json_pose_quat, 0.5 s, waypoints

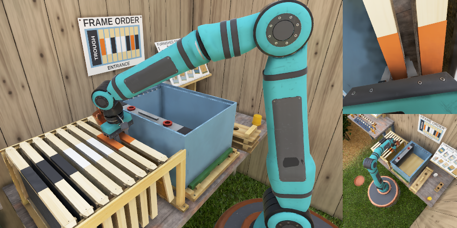R 662 139 229, -3 -18 -98, 14 97 -19, 27. Base. Camera 95 644 716, 50 -75 -44, -83 -55 -1
{"arm": {"position": [0.662, 0.139, 0.229], "rotation": [0.007, -0.070, -0.993, 0.093], "gripper": 0.027}, "base": [0.000, 0.000, 0.000]}

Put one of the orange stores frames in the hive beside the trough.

{"arm": {"position": [0.662, 0.136, 0.240], "rotation": [0.012, -0.070, -0.984, 0.164], "gripper": 0.016}}
